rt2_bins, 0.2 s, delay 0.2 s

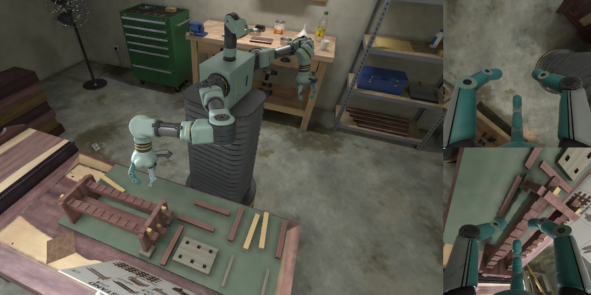R 37 -657 220, 5 -19 -98, 23 -95 19, 43, tips 0 -29 147, 25 15 147, -26 15 147. L 385 239 274, 26 -5 -97, -14 -99 2, 59, tips 0 37 146, 33 -19 147, -33 -19 147. Base. Camera 600 -1051 969, -37 64 -67, 85 52 3

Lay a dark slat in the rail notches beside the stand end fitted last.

0 128 130 104 128 128 128 177 128 128 128 128 128 128 128 128 128 128 128 128 128 128 128 148 128 128 128 128 128 128 128 128 128 128 128 128
